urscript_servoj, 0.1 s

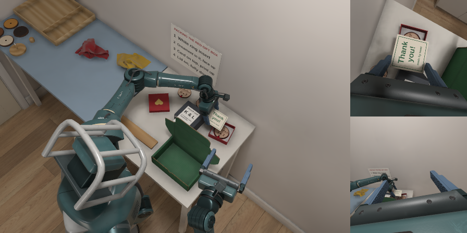R joints 66 25 -27 128 -128 71 22, 450 -25 1290, 67 74 -7, 74 -66 13, 110. L joints 73 59 -74 80 -92 75 -23, 550 362 912, 21 -20 -96, -67 -74 1, 87. Torso joints 384. Base. Camera 170 -376 2215, 14 50 -85, 97 -23 2
servoj([1.1535, 0.4429, -0.4747, 2.2378, -2.2411, 1.2447, 0.3815]) # right
rq_move(0) # right
servoj([1.2797, 1.0376, -1.2943, 1.4047, -1.5987, 1.3061, -0.4061]) # left
rq_move(52) # left
set_torso([0.384])
set_base([0.000, 0.000, 0.0000])

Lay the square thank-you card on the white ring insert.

servoj([1.1543, 0.4424, -0.4751, 2.2383, -2.2416, 1.2455, 0.3823]) # right
servoj([1.2628, 0.9491, -1.3053, 1.3284, -1.6236, 1.2671, -0.3899]) # left
rq_move(59) # left
